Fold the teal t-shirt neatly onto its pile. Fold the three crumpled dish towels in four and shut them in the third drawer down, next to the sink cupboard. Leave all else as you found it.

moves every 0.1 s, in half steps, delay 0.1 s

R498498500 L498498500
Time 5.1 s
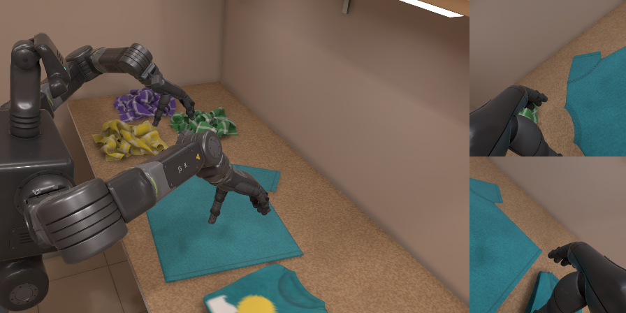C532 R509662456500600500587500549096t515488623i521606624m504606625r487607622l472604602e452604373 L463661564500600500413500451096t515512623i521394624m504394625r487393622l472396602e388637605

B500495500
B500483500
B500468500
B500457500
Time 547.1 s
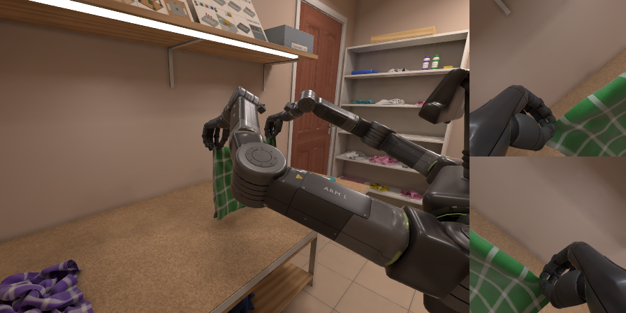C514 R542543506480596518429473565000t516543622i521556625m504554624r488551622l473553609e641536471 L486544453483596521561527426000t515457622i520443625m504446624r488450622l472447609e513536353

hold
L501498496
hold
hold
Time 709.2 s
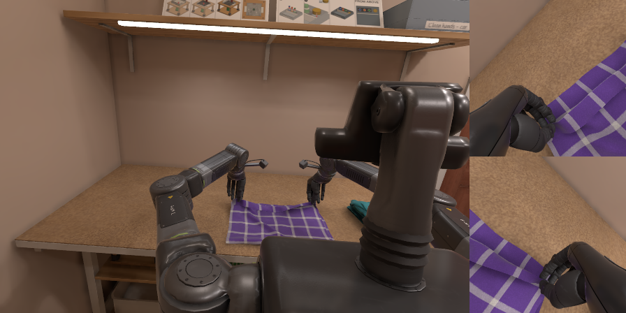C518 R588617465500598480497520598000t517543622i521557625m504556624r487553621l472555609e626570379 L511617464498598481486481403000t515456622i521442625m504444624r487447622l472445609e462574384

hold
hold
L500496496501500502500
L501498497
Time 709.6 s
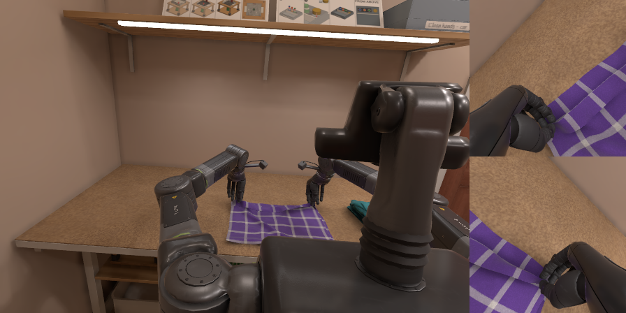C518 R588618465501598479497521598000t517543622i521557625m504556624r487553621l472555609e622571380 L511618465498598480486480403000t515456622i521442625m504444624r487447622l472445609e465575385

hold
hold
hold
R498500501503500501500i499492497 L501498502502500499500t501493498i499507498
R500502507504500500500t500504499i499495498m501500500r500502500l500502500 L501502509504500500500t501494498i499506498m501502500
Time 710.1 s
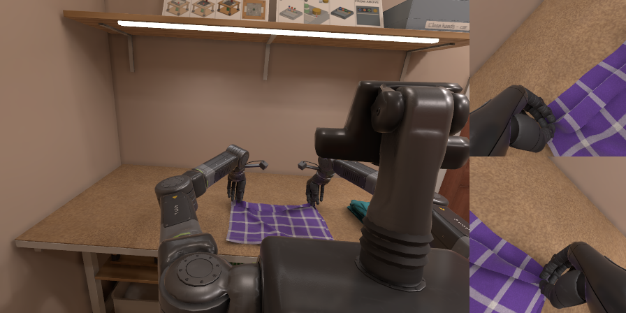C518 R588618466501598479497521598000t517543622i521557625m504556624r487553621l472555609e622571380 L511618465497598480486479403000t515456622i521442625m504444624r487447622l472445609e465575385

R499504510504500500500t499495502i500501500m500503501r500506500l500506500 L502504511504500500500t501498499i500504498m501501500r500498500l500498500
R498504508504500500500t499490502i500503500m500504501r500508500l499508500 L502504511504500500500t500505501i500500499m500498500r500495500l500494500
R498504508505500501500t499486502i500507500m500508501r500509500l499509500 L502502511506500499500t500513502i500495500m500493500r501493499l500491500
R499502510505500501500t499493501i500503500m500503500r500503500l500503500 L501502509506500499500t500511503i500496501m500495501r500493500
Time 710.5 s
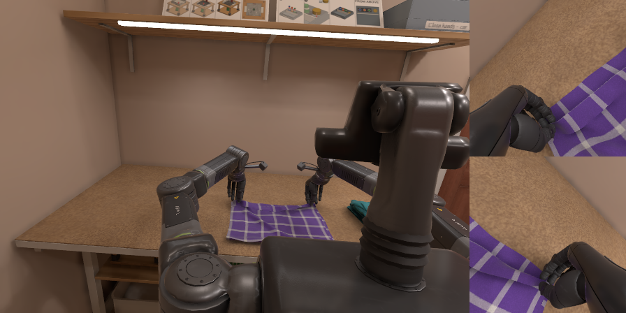C518 R588619468501598482497518598001t516541623i521557625m504558625r487557621l472559609e621572380 L511619467497598482486482403000t515457622i521442625m504443625r487446622l472444609e466575386

R500500507507500500500t500494500i500505500m500505500r500505500l501505500 L501502509506500499500t500511502i500493501m500493501r500492500l500493500
R501500506507500500500t500498500i500502500m500502500r500503500l501503500 L501500509507500500500t500504501i500497501m500497501r500495500l500496500
R503500505507500500500t500495500i500505500m500505500r500505500l500505500 L500500507507500500500t500505500i500495500m500495500r500494500l500495500
R503500505509500499500t500497500i500503500m500502500 L500500507509500499500t500501500i500499500m500499500r500499500l500499500
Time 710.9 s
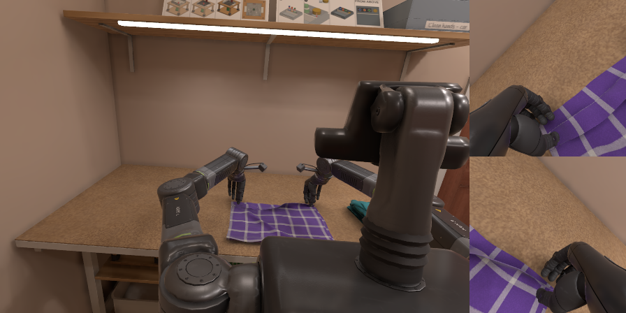C518 R588620471500599487497513599020t515529624i521564625m504565625r487565621l473567609e620573380 L512620470498599487486487402020t515471625i521436626m504435625r487435622l472433609e467576386

R501500506509500499500t500495500i500505500m500504500r500504500l500504500 L501500509508500498500t500505500i500496500m500496500r500496500l500496500
R501500506507500500500t500498500i500503500m500502500e499498498 L501500509508500498500t500502500i500498500m500499500r500499500l500498500
R501500506508500502500t500496500i500504500m500504500r500504500l500504500 L501500509509500499500t500505500i500495500m500495500r500495500l500495500
R501498506510500501500 L500500507509500499500t500501500i500499500m500499500r500499500l500499500
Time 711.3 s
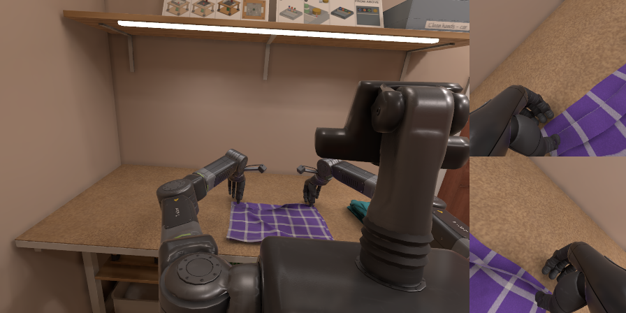C518 R588621473500600492497508600029t515525624i521569625m504569625r487569621l473571609e622573380 L512621473499600493485493401027t515474625i521432626m504432625r487432622l472429609e466577385

R501502506509500499500 L501498509509500499500t500503500i500497500m500497500r500497500l500497500
R502498508510500501500t500498500i500501500m500502500r500501500l500501500 L500496512511500498500
R502498508510500501500m500501500r500501500 L500498512511500498500t500502500m500498500r500498500
R502496508512500500500i500501500m500501500r500501500l500501500 L499498510511500498500t500502500i500499500l500499500
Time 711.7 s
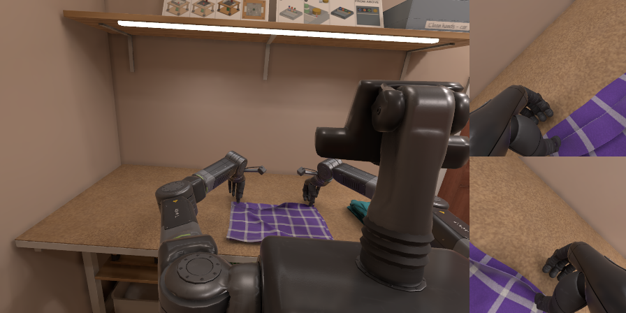C518 R588621475500600498497502600034t515522624i521571625m504571625r487572621l472574609e624574379 L512621475500600499485499401032t515477625i521429626m504429625r487429622l472427609e465578385

R502496508512500500500 L499498510511500498500m500499500r500499500
R501498506510500501500t500499500m500501500r500501500l500501500 L499498510511500498500i500499500m500499500r500499500l500499500
R501498506510500501500 L500496512511500498500
R504498507510500501500 L500496512511500498500
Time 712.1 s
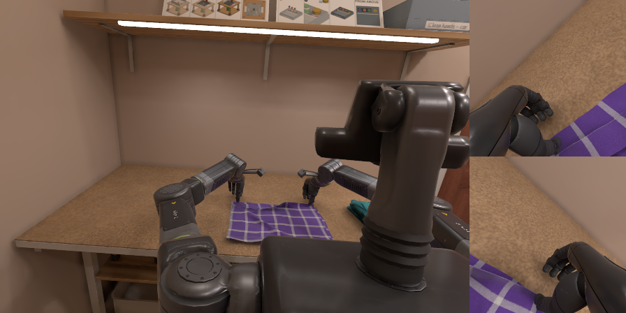C518 R588621478500600507497493600036t515521624i521572625m504573625r487573622l472575609e625575379 L511621479501600508485508401036t515479625i521428626m504427625r487427622l472425609e464580385

R502498503507500500500
hold
hold
hold
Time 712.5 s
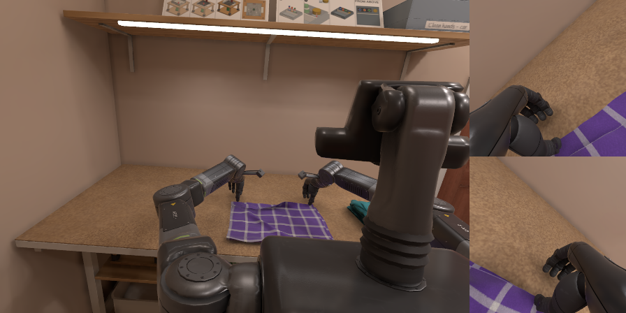C518 R589621479499599512497488599037t515521624i521573625m504573625r487574622l473575609e627576378 L511621481502599512485512402037t515479625i521427626m504427625r487427622l472425609e464581384

R501488497 L502488492502500499500e496490500
R501480497 L506478483
R501476497 L508476474503500501500
R501478497 L508486467503500501500
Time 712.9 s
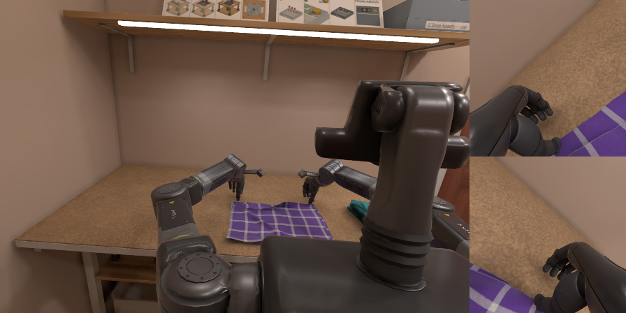C518 R589619479499599512497488599037t515521624i521573625m504573625r487574622l473575609e627575378 L512619480502599513485513402037t515479625i521427626m504427625r487427622l472425609e462579384

R501478497 L511494461
R501478497 L513500455
R501480497500496500500 L515504459
R501482495499492498500i500501500 L512508470
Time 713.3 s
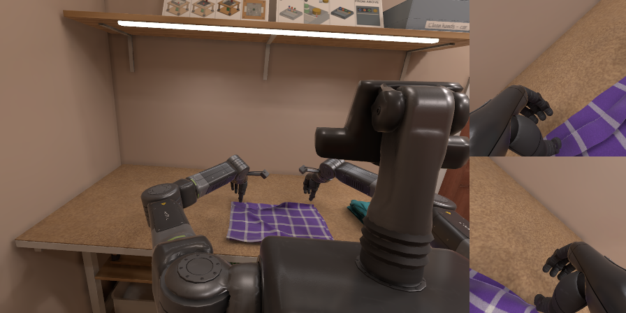C518 R589615479499599512497488599037t515521624i521573625m504573625r487574622l473575609e627573378 L514618472502599514486515402037t515479625i521427626m504427625r487427622l472425609e457579382

R503484493497490499500 L508516479
R502482492497490499500 L506522487
R502482492498490501500 L504514500
R503482489498490501500l500501500 L503504510
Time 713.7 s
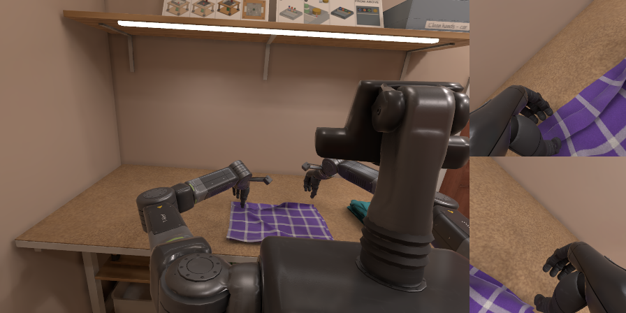C518 R589612478499599511490489599038t515521624i521573625m504573625r487574622l473575609e627572378 L516621467502599514486514402037t515479625i521427626m504427625r487427622l472425609e455582381

R504484488499490498500 L502496515
R503486486499490498500 L500496516
R502488485498490501500 L500496516
R504490484498492501500 L502496515
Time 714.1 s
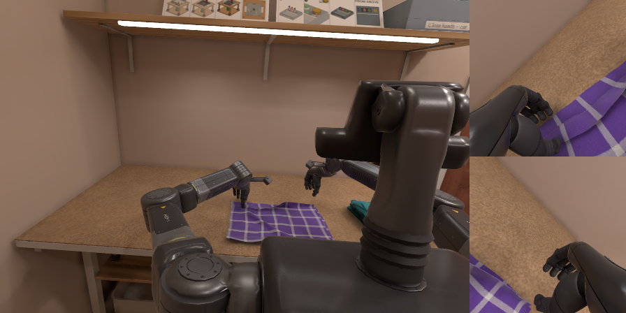C518 R590609476499600510483490598038t515521624i521573625m504573625r487574622l473576609e630571377 L517622470502599514485514402037t515479625i521427626m504427625r487427622l472425609e457582382

R505492485497492499500 L502496515
R504492484497492499500t500499500m500501500r500501500 L501498513
R502494485498492501500 L499498514
R503496486500494500500e510496497 L499498514
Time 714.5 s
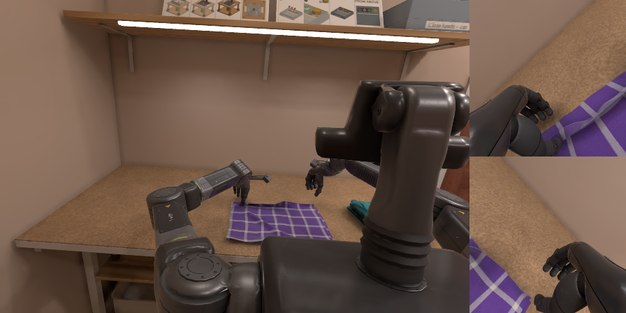C518 R591608473498600508476492597038t515520624i521573625m504573625r487574622l473576609e633571376 L517622474502599514485514402037t515479625i521427626m504427625r487427622l472425609e460582383

R503496486500494500500 L500498516
R503494486500494500500 L501498513
L500496507
hold
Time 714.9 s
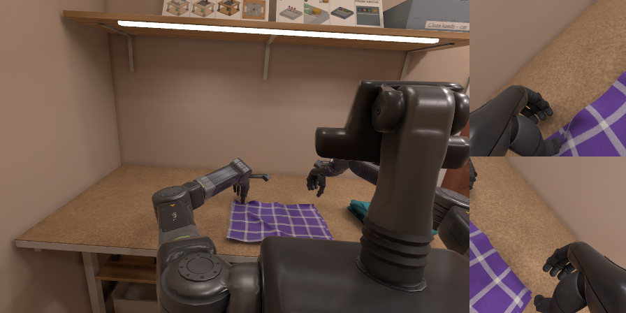C518 R591607471498600508472492596039t515520624i521573625m504574625r487575622l473576609e636570375 L517622478502599514485514402037t515479625i521427626m504427625r487427622l472425609e463581384

hold
hold
hold
L500498504
L500498512
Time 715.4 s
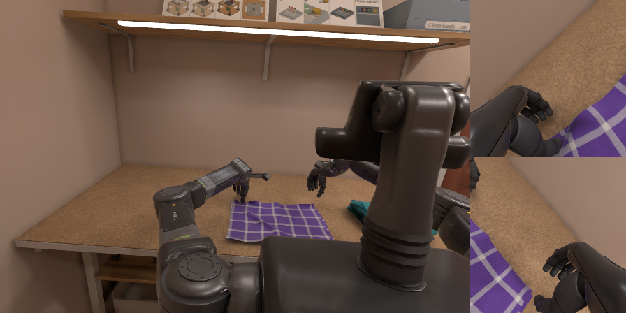C518 R591607471498600507471492596039t515520624i521573625m504574625r487575622l473576609e636570375 L517622478502599514485514402037t515479625i521427626m504427625r487427622l472425609e464581384

L499496514
L498496513
L498496513
L499496514
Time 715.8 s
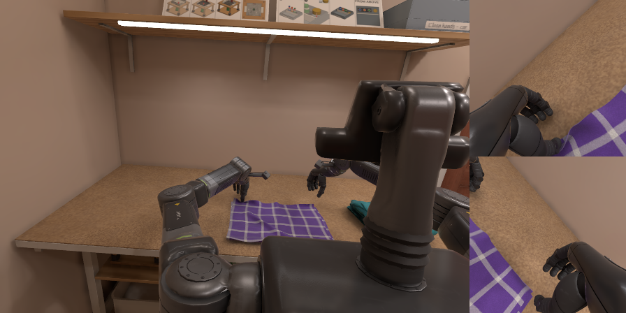C518 R591607471498600507471492596039t515520624i521573625m504574625r487575622l473576609e636570375 L517622481502599514485514402037t515479625i521427626m504427625r487427622l472425609e467581385

L499496514
L499494514
L498484515
L498470513500502500500t500501500i500499500r500499500l500499500
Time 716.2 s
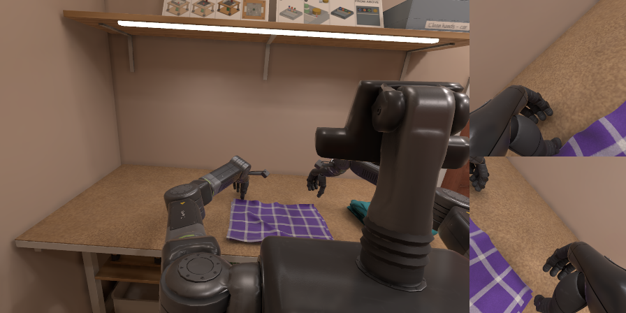C518 R591607471498600507471492596039t515520624i521573625m504574625r487575622l473576609e636570375 L517622484502599514485514402037t515479625i521427626m504427625r487427622l472425609e471580386

L498458504498508501500
L492454491496512500500m500499500e499472503
L490452476494516501500
L487454466494516501500
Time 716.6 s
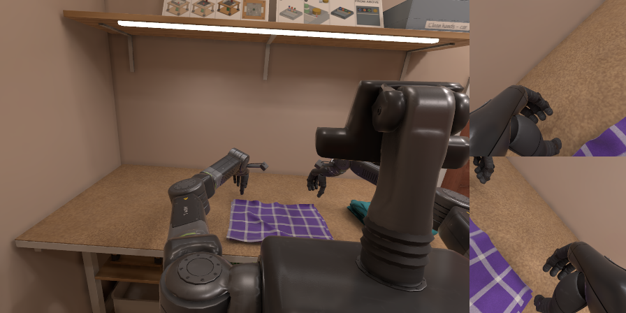C518 R591607471498600507471492596039t515520624i521573625m504574625r487575622l473576609e636570375 L516614486502599512480512403038t515480625i521426626m504427625r487426622l472424609e472576387

L489462458494514501500
L490470455494512501500
L493482469
hold
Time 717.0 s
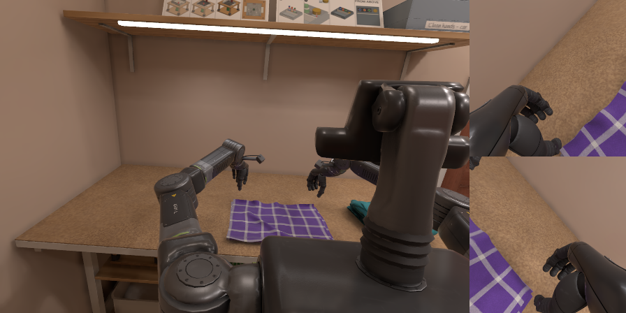C518 R591607471498600507471492596039t515520624i521573625m504574625r487575622l473576609e636570375 L514606478502600507470508405039t515480625i521426626m504426625r487426622l472424609e464573385

hold
L502498499500502500500
hold
L499498498500500500500
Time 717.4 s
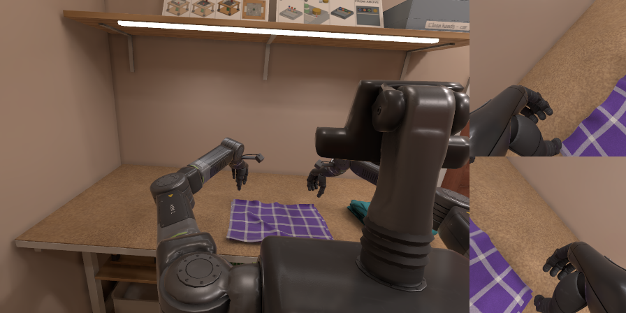C518 R591607471498600507471492596039t515520624i521573625m504574625r487575622l473576609e636570375 L513606477502600507469507405039t515480625i521426626m504426625r487426622l472424609e463573385

hold
B501499500
B508495500
L501498497 B520489501
R504504502498500501500 B532482502
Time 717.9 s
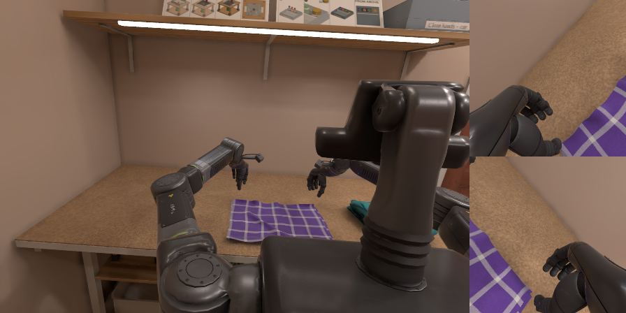C518 R592606471498600508471492596039t515520624i521573625m504574625r487575622l473576609e637570376 L514605477502600507468507405039t515480625i521426626m504426625r487426622l472424609e464573386

R506508506 B540476502
B543474501
B538477501
B529483501
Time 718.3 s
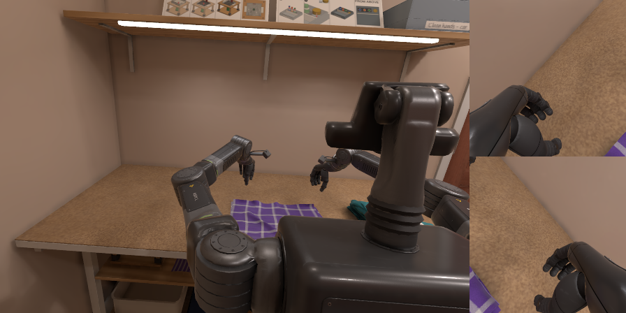C518 R600608486498600507471493595039t515520624i521573625m504574625r487575622l473576609e646570392 L522606491502600506469507405039t515480625i521426626m504426625r487426622l472424609e474573401

B516491501
hold
hold
hold
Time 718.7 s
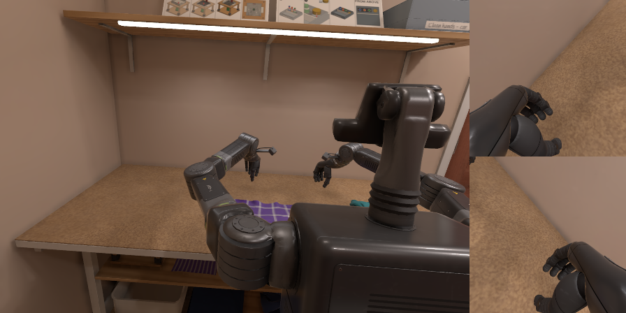C518 R607607496498600507471493595039t515520624i521573625m504574625r487575622l473576609e652570400 L529606502502600507469507405039t515480625i521426626m504426625r487426622l472424609e478573408

hold
hold
hold
hold
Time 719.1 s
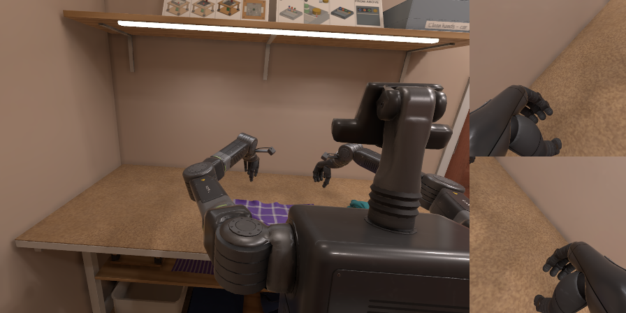C518 R606607495498600507471493595039t515520624i521573625m504574625r487575622l473576609e651570400 L528606501502600507469507405039t515480625i521426626m504426625r487426622l472424609e479573408

hold
hold
hold
R486494480500494500500 L496498493500506500500
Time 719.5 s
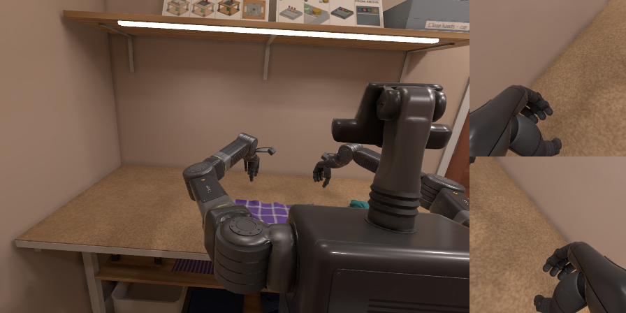C518 R606607495498600507471493595039t515520624i521573625m504574625r487575622l473576609e652570400 L528606501502600507469507405039t515480625i521426626m504426625r487426622l472424609e479573408

R469488463499488498500i500501500 L489498486500512500500
R463486454499488498500 L485496483500516500500
R461486454497486499500 L485498483500516500500t500501500r500499500l500499500
R460488456497486499500 L485498483500516500500
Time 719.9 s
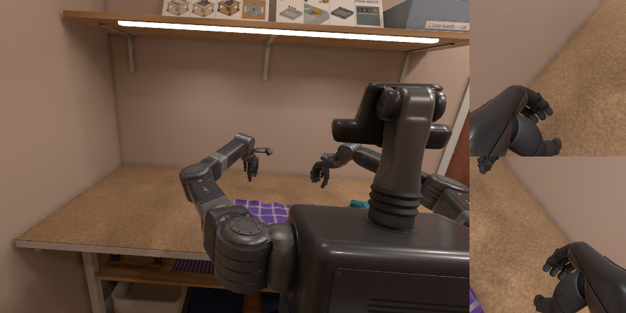C518 R601605489498600506465493593039t515520624i521574625m504574625r487575622l473576609e654570399 L526606499502600507462507408039t515480625i521426626m504426625r487426622l472424609e476574407

R458488453497484499500l500501500 L485498483500518500500
R454488450498484501500 L484498481500518500500
R452488447497484499500 L486498480498520501500i500499500m500499500
R449490446499482498500e497492502 L486498480498522501500
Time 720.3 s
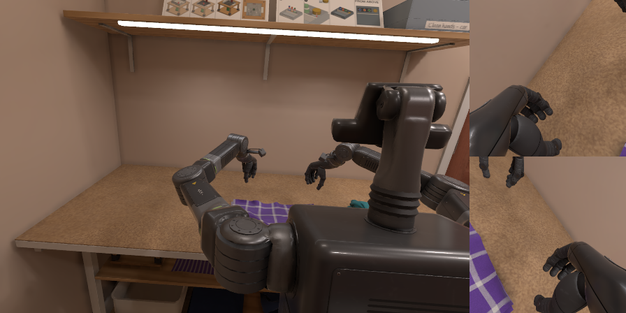C518 R592603479498600505454495589039t515520624i521574625m504574625r487575622l473577610e656570398 L523606496503600506450507414039t514481625i521426626m504426625r487425622l472423610e471575405

R444490445499480498500t500499500m500501500r500501500e495490503 L483498480500522500500
R440492443497478499500 L484498477500522500500
R436494440497478499500 L484498477500524500500
R434494439497478499500 L484496477500524500500
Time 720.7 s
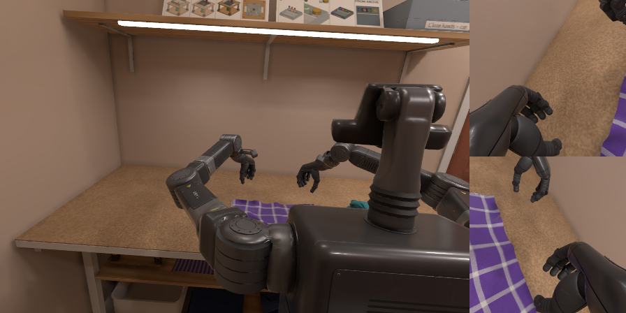C518 R579602468499600503441496581040t514519624i521574625m504575625r487575622l473577609e655568398 L519606492503600505436506423040t514481625i521425626m504425626r487425622l472423610e468577404

R431494439496478498500i500501500 L484496477498526501500
R429494440496476498500 L484498477498526501500
R429496440497476499500e466494513 L484498477497526499500l500499500
R427500441497476499500 L486498476498528501500
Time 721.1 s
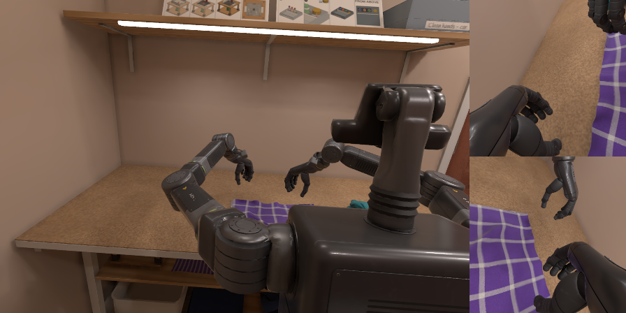C518 R564601455500600501428499570041t514519624i521575625m504575625r487575622l473577609e650568401 L516606487504600504423506437040t514481625i521425626m504425626r487425622l472423610e465578402

R427498444499476498500 L488496477500528500500
R425502445499476498500 L490500476500526500500
R426504446499478498500 L489502478498526501500
R428508450499478498500 L489504478498524501500
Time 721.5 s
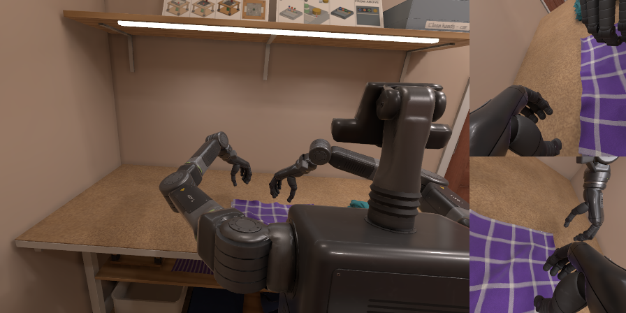C518 R548601442501600500417501555041t514519624i521575625m504575625r487575622l473577609e640567404 L513606482505600503411506454040t514481625i521425626m504425626r487425622l472422610e464578401

R429510451499478498500e444502512 L492504479500524500500
R433512454499480498500e445502509 L492506479501524502500
R435512457500480500500e444504508 L493506481499522503500
R438514462500482500500 L494504482498520501500
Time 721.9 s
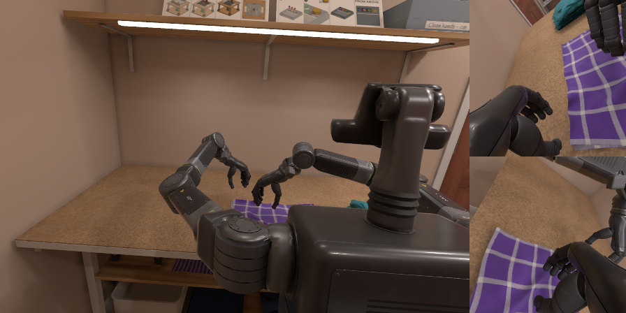C518 R532604432503600500409503541041t514519624i521575625m504575625r487575622l473577609e628568407 L510608478504600502404505471040t514481625i521425626m504425626r487425622l472422610e464579401

R442516465499482498500 L494506482500520500500
R446514467499484498500 L495506484500520500500e505496501
R447514469500486500500e451496499 L496506486498518501500
R449512470500486500500e454476497 L498504485501516502500
